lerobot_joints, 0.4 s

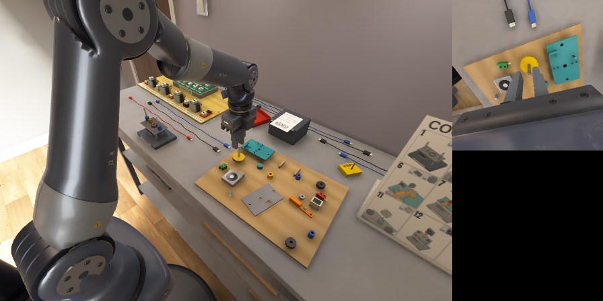R joints 3 36 79 0 65 -85, 543 -25 90, 0 0 -100, 99 -13 0, 20. Torso joints 438. Base. Camera 99 -297 522, 60 44 -67, 58 -81 0
{"j1.pos": 3.0, "j2.pos": 36.4, "j3.pos": 78.8, "j4.pos": 0.2, "j5.pos": 65.0, "j6.pos": -85.4, "grip.pos": 18, "t1.pos": 437.9, "forward.pos": 0.0, "left.pos": 0.0, "turn_left.pos": 0.0}

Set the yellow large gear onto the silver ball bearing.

{"j1.pos": 3.6, "j2.pos": 36.6, "j3.pos": 78.6, "j4.pos": 0.0, "j5.pos": 64.8, "j6.pos": -85.8, "grip.pos": 18, "t1.pos": 437.9, "forward.pos": 0.0, "left.pos": -0.1, "turn_left.pos": 0.0}
